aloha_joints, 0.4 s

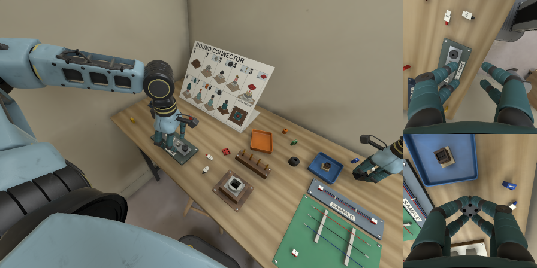R joints 86 43 -98 56 93 -80 42, 591 -361 855, 0 0 -100, 88 -48 0, 0, tips 19 -7 130, 19 9 130, -19 10 130, -19 -8 130. L joints -31 114 32 133 104 -75 60, 357 261 948, 0 0 -100, -99 -11 0, 40, tips 18 28 131, 19 -28 131, -19 -28 131, -19 28 131. Torso joints 659. Base. Camera 123 35 1354, 57 29 -77, 45 -89 0
[-0.544, 1.984, 0.551, 2.313, 1.813, -1.315, 1.041, 0.35, 0.018, 0.028, 0.131, 0.019, -0.028, 0.131, -0.019, -0.028, 0.131, -0.019, 0.028, 0.131, 1.507, 0.744, -1.711, 0.974, 1.631, -1.390, 0.731, 0.00, 0.019, -0.007, 0.130, 0.019, 0.009, 0.130, -0.019, 0.010, 0.130, -0.019, -0.008, 0.130, 0.659, 0.000, 0.000, 0.000]

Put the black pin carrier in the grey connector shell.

[-0.548, 1.985, 0.549, 2.313, 1.810, -1.311, 1.041, 0.35, 0.018, 0.028, 0.131, 0.019, -0.028, 0.131, -0.019, -0.028, 0.131, -0.019, 0.028, 0.131, 1.617, 0.853, -1.718, 1.409, 1.621, -1.460, 0.860, 0.00, 0.018, 0.005, 0.124, 0.019, -0.012, 0.119, -0.019, -0.010, 0.119, -0.019, 0.012, 0.119, 0.660, 0.000, 0.000, 0.000]
